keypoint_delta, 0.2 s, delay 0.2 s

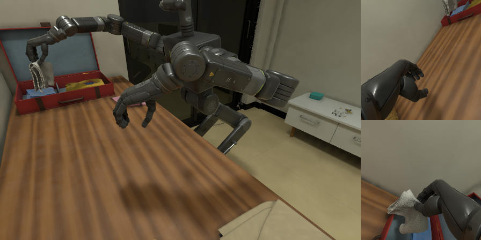R -681 232 942, -32 93 -16, -83 -35 -43, 5, tips 20 35 125, 21 56 126, 4 54 126, -12 47 122, -28 49 110. L -125 279 469, -20 98 1, 98 20 -3, 34, tips 15 -22 124, 21 -71 126, 4 -71 125, -13 -72 122, -28 -74 109. Base. Camera 471, 0 51 86, 100 0 0

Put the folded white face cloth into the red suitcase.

R442517520490496489500498490t497520493i499487495m500495497r500500500l500500500 L500500500495499500504501500t500500500i500499500m500500500r500500500l500500500 B500500500
